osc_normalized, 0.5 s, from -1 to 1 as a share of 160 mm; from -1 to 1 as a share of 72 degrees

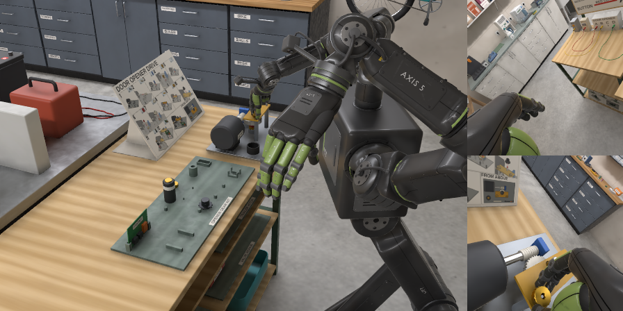R 234 -584 124, 3 1 -100, 11 -99 0, 20, tips 14 29 124, 25 62 126, 7 64 126, -10 43 56, -22 42 51. L 270 415 508, 0 1 -100, -77 -64 -1, 96, tips 15 12 123, 21 -106 124, 4 -106 125, -13 -107 122, -28 -104 102. Base. Camera 385 1085 939, -3 -86 -51, -100 5 -1

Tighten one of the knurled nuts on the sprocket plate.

[0.002, 0.001, -0.002, 0.006, 0.004, -0.176, 0.90, 0.000, -0.011, 0.007, 0.002, 0.003, 0.004, -0.002, -0.002, -0.003, 0.000, 0.000, 0.000, 0.000, 0.000, 0.000, 0.001, -0.001, 0.000, 0.000, 0.000, 0.000, -1.00, 0.000, 0.000, 0.000, 0.000, 0.000, 0.000, 0.000, 0.000, 0.000, 0.000, 0.000, 0.000, 0.000, 0.000, 0.000, 0.000, 0.000, 0.000]
